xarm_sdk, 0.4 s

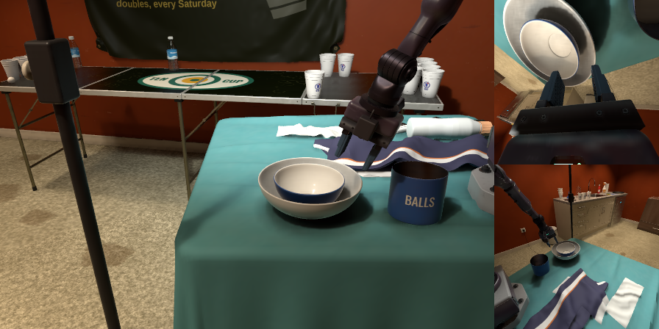R 381 151 148, 30 -8 -95, -91 26 -31, 47. Camera 398 876 458, 24 -87 -42, -97 -26 -3
arm.set_servo_cartesian([381.0, 151.3, 148.1, -162.1, 0.4, -106.0])
arm.set_gripper_position(423)

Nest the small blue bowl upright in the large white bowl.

arm.set_servo_cartesian([375.0, 153.0, 195.3, -162.1, 0.2, -106.0])
arm.set_gripper_position(850)
